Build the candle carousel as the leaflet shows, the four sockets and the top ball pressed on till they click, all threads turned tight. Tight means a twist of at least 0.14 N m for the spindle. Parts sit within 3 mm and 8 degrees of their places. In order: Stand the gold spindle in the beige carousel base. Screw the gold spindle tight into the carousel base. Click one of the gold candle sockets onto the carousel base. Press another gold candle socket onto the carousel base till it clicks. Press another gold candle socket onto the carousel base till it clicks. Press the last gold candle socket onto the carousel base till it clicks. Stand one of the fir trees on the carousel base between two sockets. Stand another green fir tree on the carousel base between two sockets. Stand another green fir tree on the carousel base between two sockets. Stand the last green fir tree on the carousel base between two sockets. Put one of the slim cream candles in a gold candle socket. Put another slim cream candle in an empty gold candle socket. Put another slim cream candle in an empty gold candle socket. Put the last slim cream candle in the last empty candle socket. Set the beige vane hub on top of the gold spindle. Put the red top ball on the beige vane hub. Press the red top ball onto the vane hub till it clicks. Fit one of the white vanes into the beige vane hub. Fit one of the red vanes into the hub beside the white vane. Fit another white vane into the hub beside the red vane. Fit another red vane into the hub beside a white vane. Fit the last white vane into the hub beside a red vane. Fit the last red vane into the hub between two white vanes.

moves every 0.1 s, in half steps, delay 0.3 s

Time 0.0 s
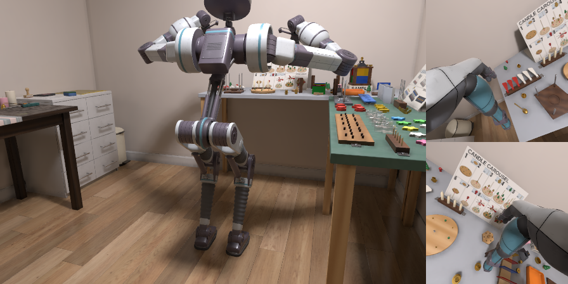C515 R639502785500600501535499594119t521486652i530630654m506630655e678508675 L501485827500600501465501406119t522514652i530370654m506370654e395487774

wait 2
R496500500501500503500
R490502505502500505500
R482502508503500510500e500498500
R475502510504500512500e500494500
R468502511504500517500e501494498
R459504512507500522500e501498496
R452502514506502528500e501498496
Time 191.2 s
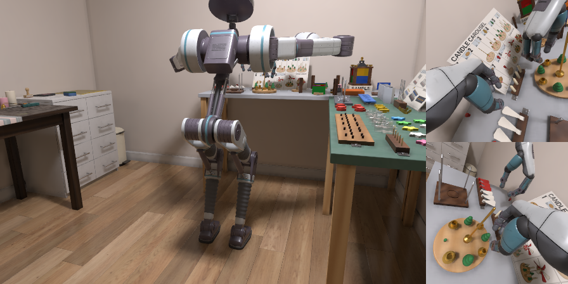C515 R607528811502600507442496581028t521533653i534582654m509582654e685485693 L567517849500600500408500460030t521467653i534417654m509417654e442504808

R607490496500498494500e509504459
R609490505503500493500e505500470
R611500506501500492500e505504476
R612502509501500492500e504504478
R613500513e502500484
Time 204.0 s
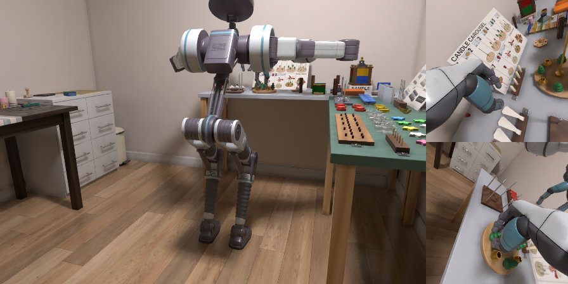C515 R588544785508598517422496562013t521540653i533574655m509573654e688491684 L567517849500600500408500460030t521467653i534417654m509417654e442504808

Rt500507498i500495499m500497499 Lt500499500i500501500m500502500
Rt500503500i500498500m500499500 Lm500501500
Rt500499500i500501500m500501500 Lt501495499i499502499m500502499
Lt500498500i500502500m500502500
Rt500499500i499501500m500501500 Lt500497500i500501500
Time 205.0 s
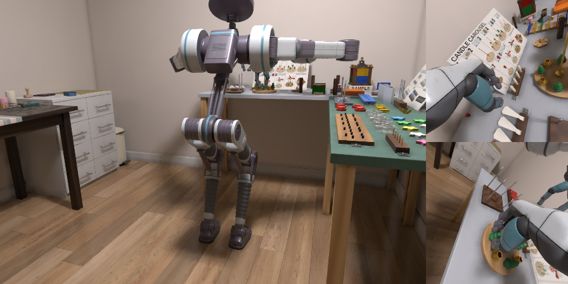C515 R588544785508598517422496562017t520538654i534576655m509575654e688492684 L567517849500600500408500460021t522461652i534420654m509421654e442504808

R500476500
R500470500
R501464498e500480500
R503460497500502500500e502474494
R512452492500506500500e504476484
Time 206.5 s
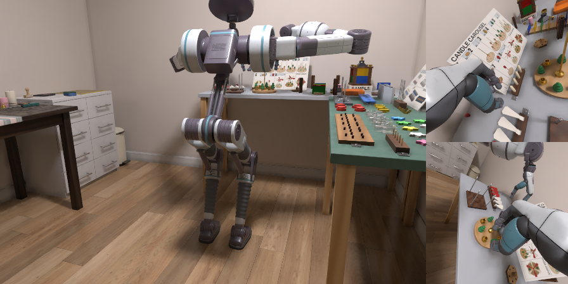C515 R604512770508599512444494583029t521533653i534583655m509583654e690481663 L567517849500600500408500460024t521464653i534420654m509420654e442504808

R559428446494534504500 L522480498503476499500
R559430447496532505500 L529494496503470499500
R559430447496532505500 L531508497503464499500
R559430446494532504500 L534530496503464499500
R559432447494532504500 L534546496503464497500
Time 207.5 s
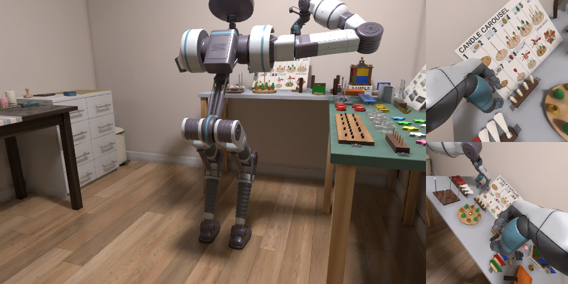C515 R632478742501600502497498600029t521533653i534583655m509583654e688479631 L578522848503600503435504424024t522464653i534420654m509420654e451505810

R506494496 L500508500500496500500
hold
hold
L506506496
L509512493
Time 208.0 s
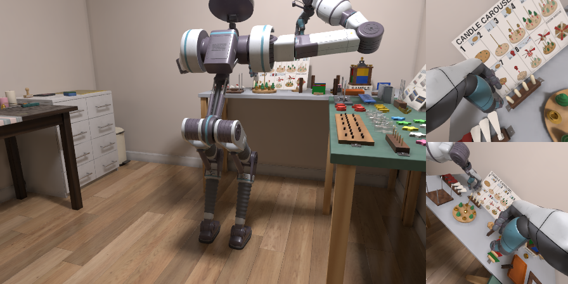C515 R637472738500600501506499600029t521533653i534583655m509583654e687479630 L580528848503600504444505417024t521464653i534420654m509420654e452508810

L511520489
L510526491
L507534494
L503536499
L500536500
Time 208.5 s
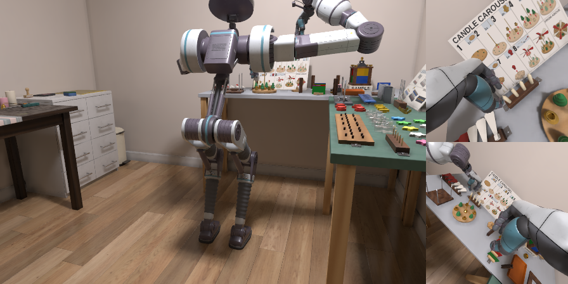C515 R637472738500600500506500600029t521533653i534583655m509583654e687479630 L581531846503600504444505417024t522464653i534420654m509420654e453509810

L500534500m500501500
L500528500t500496500i500504500m500504500
L500520500e496502499
Li500504500m500504500
L500502500t500497500i500504500m500504500
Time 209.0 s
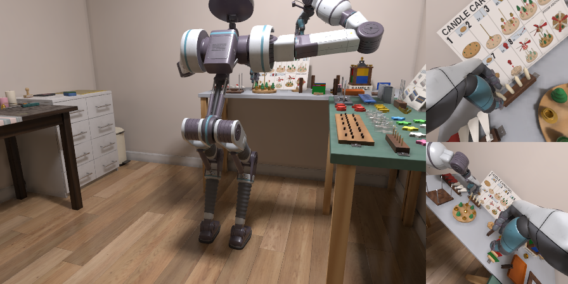C515 R637472738500600500505500600029t521533653i534583655m509583654e687479630 L582540846503600504444505418024t521464653i534420654m509420654e453514809

Lt500497500i500504500m500504500
Li500504500m500504500
Lt500497500i500504500m500504500
Lt500497500i500504500m500504500
Lt499497500i500505500m500505500
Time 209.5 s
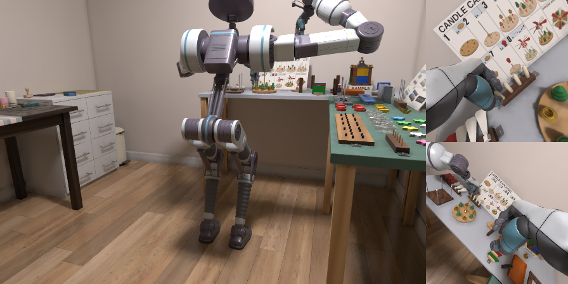C515 R637472738500600500505500600029t521533653i534583655m509583654e687479630 L582542846503600504444505418011t522459653i534427654m509427654e453514809

Lt499497500i500505500m500505500
L500494500t500501500i500503500m500502500
L500486500t501497499i499500499m500500499
L500478500t501493498i499501499m500501498
L500470500t501490497i499502498m500502498
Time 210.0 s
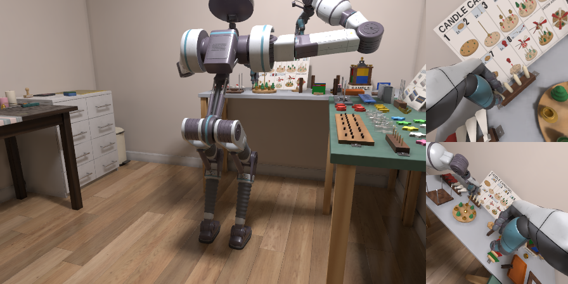C515 R637472738500600500505500600029t521533653i534583655m509583654e687479630 L582542846503600504444505418003t521456653i534433655m509433655e453514809

L500468500t501493498i499503499
L500468500t500496499
L500474500
L500480500
Li500503499m500502500
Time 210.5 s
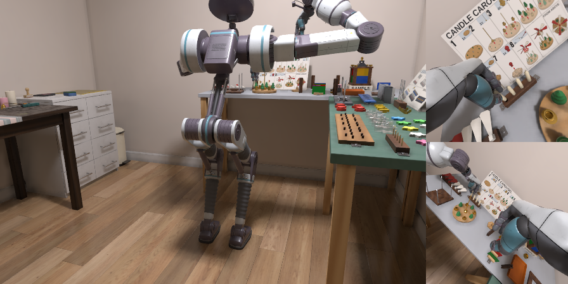C515 R637472738500600500505500600029t521533653i534583655m509583654e687479630 L582535846503600504444505417002t522454652i533431654m509432654e453512810

L500496500
hold
hold
L504496484502506501500
L507490466502512501500t501494499i499503499m500503499
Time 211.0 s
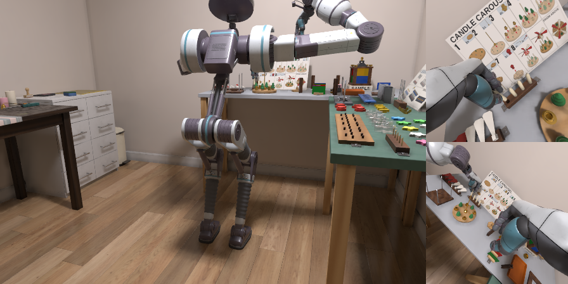C515 R637472738500600500505500600029t521533653i534583655m509583654e687479630 L582532846503600504444505418002t522455653i534432654m509433654e454510810

L511484449500516500500e497490501
L514480435500520500500
L515478420500526500500i499504499m499503498
L516478412500528500500t500493498
L516484418500526500500m499504498
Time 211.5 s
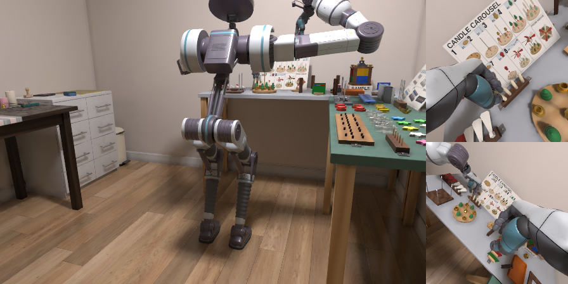C515 R637472738500600500505500600029t521533653i534583655m509583654e687479630 L583530838503600505437506423002t522454653i534432654m509433655e454509810

L515494433500522500500t501492497i499505498e506496502
L510504450498516499500t501492497i499506498
L506508468498512499500
L505512482t501494499i499505499m500502500
L502512494t501495499i499504499m501501500
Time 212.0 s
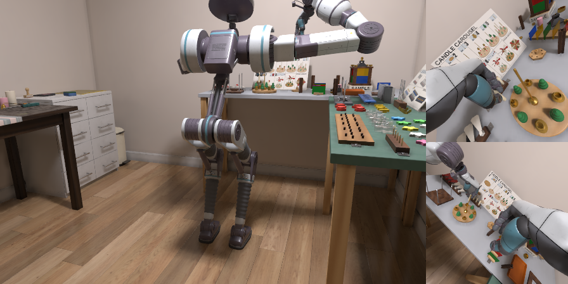C515 R637472738500600500505500600029t521533653i534583655m509583654e687479630 L587526819504600505422507438000t522453653i534432655m508434653e454509810

L501508498
hold
hold
hold
L499502502
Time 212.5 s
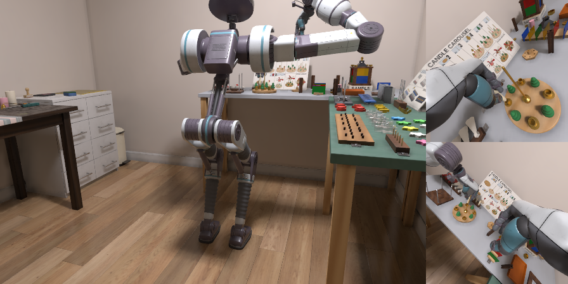C515 R637472738500600500505500600029t521533653i534583655m509583654e687479630 L588528816504600504419506441000t522454653i534432655m509434654e454510810

L497508501499500497500
L497510503498500495500t501494498i499505498
L497512503496500494500
L497510503
L497510501
L500506500
hold
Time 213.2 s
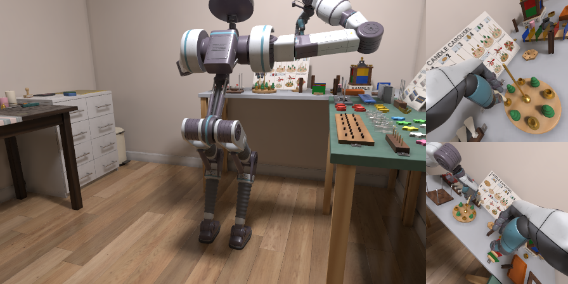C515 R637472738500600500505500600029t521533653i534583655m509583654e687479630 L588530816507600503420508441000t522454653i534433655m509434654e452512809

L500504500
L500506500
L500508500
L500508500
L500510500
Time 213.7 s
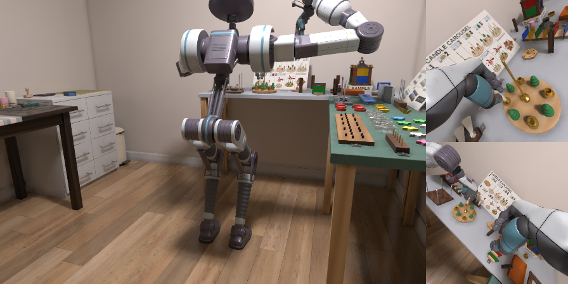C515 R637472738500600500505500600029t521533653i534583655m509583654e687479630 L587531816508600502420507441000t522454653i534433655m509434654e452513809

L500512500
L500512500
L500510500
L500508500
hold
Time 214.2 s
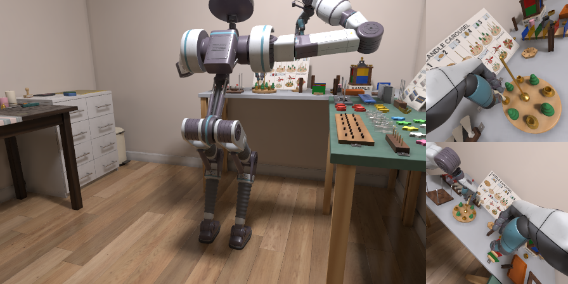C515 R637472738500600500505500600029t521533653i534583655m509583654e687479630 L587534816508600502420507441000t522454653i534433655m509434654e451515809

Lt502493498
Lt502492498i498506498m499502499
hold
Lt501496499i499503499m500501500
Lt500501500i501500500m501500500
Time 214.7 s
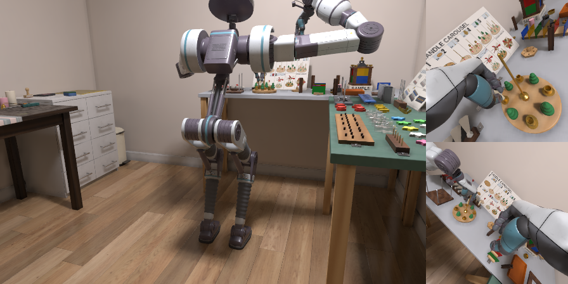C515 R637472738500600500505500600029t521533653i534583655m509583654e687479630 L587535816508600502420508441000t522454653i534433655m509434654e451516809

Lm501499500
Lt500501500i500499500
Lt500501500i499499500m500498500
Lt500501500i499498500
Lt500505500i500495500m500493501
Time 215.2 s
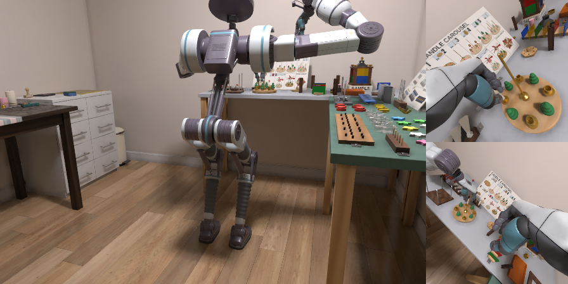C515 R637472738500600500505500600029t521533653i534583655m509583654e687479630 L587535816508600502420508441002t522455653i535432655m509434654e451516809

Lt500508500i500489499m500486501
L500496500i499490499
L500490500t500503500i499495500m500495500
L500482500i500500501
L500476500t500499500i500502500
L500470500t500501500i500499500m500499500e502478505
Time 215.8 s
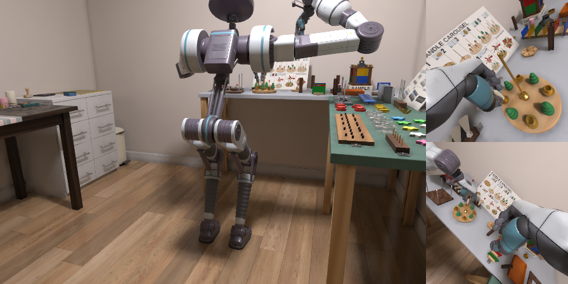C515 R637472738500600500505500600029t521533653i534583655m509583654e687479630 L587535816508600502420507441020t521462653i534422654m509421654e451516809

L502464501
L504462506
L510464512502498501500
L520472525505494504500
L532480534508490507500
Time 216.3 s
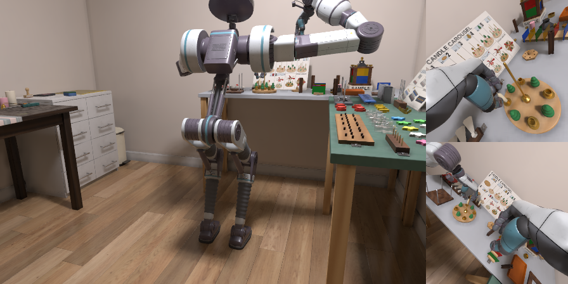C515 R637472738500600500505500600029t521533653i534583655m509583654e687479630 L587529816508600502420508441023t521463653i534420655m509420654e452511810

L542494546508486512500
L551508558510482512500e574472509
L554518561512482513500e573474506
L549522557513484511500
L540522545511486511500
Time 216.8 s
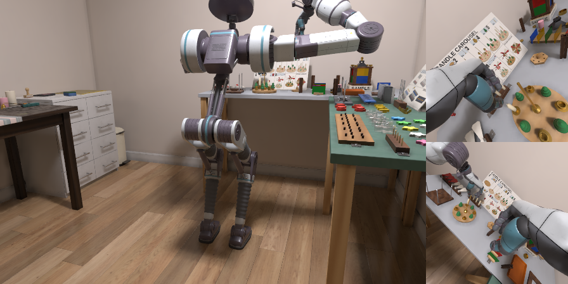C515 R637472738500600500505500600029t521533653i534583655m509583654e687479630 L593523823503600507423506436024t521464653i534420655m509420654e462506812

L531522536508488507500
L521516523507492505500
hold
L501500503
hold
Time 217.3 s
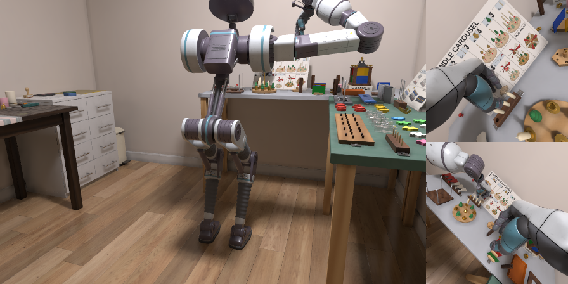C515 R637472738500600500505500600029t521533653i534583655m509583654e687479630 L604527837491599514432504427024t521464653i534419655m509420654e478502812

hold
L503506497
L509512493
L511520489
L510528491
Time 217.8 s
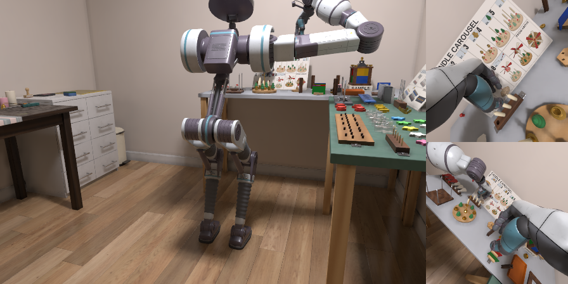C515 R637472738500600500505500600029t521533653i534583655m509583654e687479630 L605528838490598515433505426024t521464653i534419655m509420654e480502812

L507534494
L503538497e501514498
L500536500e496512499
L500532500t500499500i500502500m500502500
L500528500t500496500i500506500m500505500
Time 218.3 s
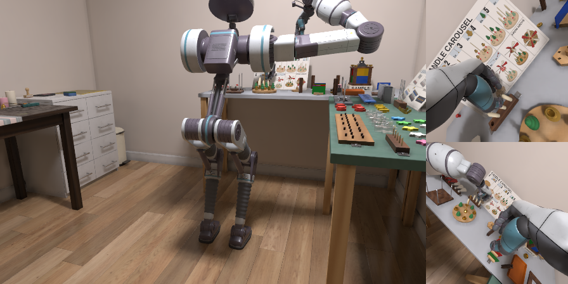C515 R637472738500600500505500600029t521533653i534583655m509583654e687479630 L607534836490598515433505426024t521464653i534419655m509420654e482505812

L500522500
Lt500496500i500506500m500505500
Lt500496500i500506500m500505500
Li500506500m500505500
L501500498t500496500i500506499m500505500
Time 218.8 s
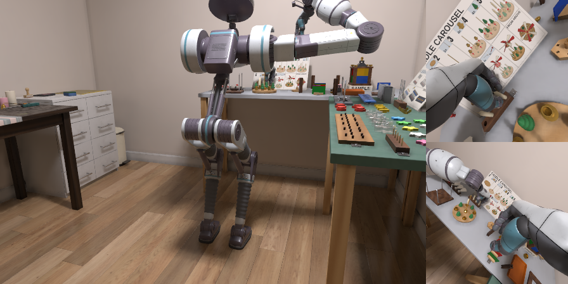C515 R637472738500600500505500600029t521533653i534583655m509583654e687479630 L607542836490598515433505426016t521461653i534424655m509424654e481509811

Lt500496500i500506499m500505500
Lt500496500i500505500m500505500
Lt500498499i500501499m500501499
L500500500t501495498i499501499m499501498
L500494500t501492497i499502498m499502498
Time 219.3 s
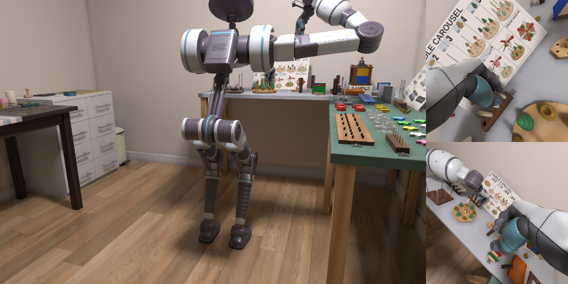C515 R637472738500600500505500600029t521533653i534583655m509583654e687479630 L608542836490598516433505426004t522456653i534432655m509431655e481509811

L500486500t501493498
L500476500i499504499m500504499
L500472500
L500468500
L500468500t500493498
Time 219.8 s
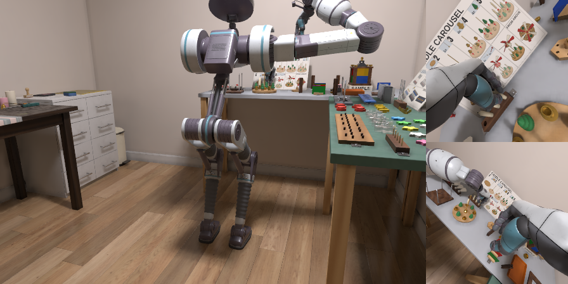C515 R637472738500600500505500600029t521533653i534583655m509583654e687479630 L608541836490598516433505426002t522454652i534433654m509432654e481508811

L500472500i499504498e501480503
L499480502t500492498e499482502
L499490502i499504499
hold
hold
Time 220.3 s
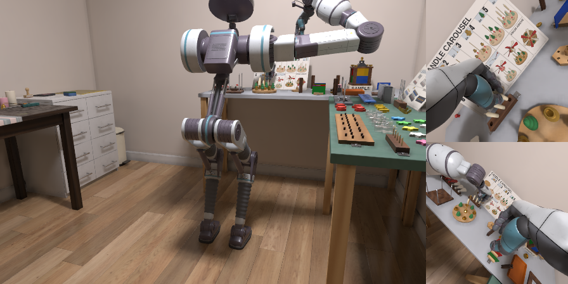C515 R637472738500600500505500600029t521533653i534583655m509583654e687479630 L608533836490598516433505426001t522455653i534434654m509433654e482505812

hold
L488490491500502500500
L477478483
L463464473501504498500
L453458465499506497500
